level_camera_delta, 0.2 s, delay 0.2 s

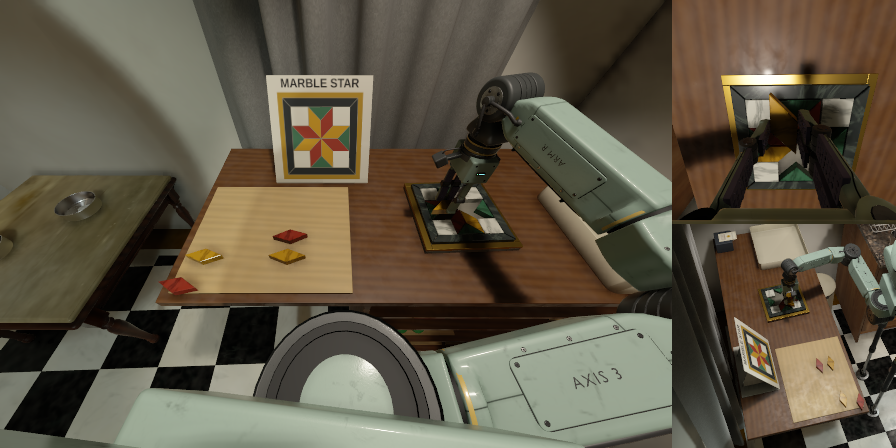R 287 411 395, 0 100 0, -3 0 100, 34. Base. Camera 1303, 0 79 61, 100 0 0

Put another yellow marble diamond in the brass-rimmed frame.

R516521507500499499467 B500500500
